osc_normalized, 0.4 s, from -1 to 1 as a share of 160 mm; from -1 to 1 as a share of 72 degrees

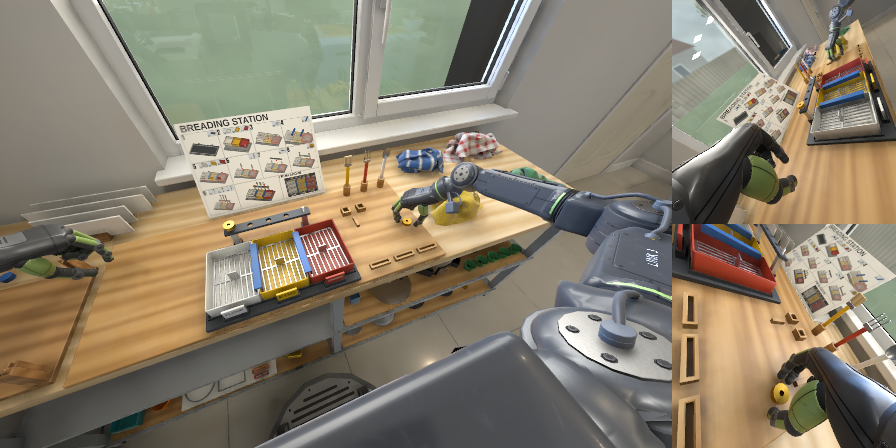R 476 -418 829, 0 0 -100, 71 71 0, 41, tips 15 18 124, 24 75 125, 7 75 125, -10 40 66, -22 39 59. L 482 336 981, 15 -20 -97, -56 79 -25, 9, tips 15 -30 125, 16 -64 125, 6 -43 74, -10 -40 66, -21 -39 60. Base. Camera 95 -28 1369, 62 -23 -75, -35 -94 0

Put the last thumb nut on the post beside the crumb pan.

[0.002, -0.003, 0.001, 0.000, 0.000, 0.000, 0.32, -0.001, 0.035, 0.000, 0.000, -0.025, 0.000, 0.003, -0.026, 0.000, 0.000, 0.000, 0.000, 0.000, 0.000, 0.000, 0.000, 0.000, 0.000, 0.000, 0.000, 0.000, 0.82, 0.000, 0.000, 0.000, 0.000, 0.000, 0.000, 0.000, 0.000, 0.000, 0.000, 0.000, 0.000, 0.000, 0.000, 0.000, 0.000, 0.000, 0.000]
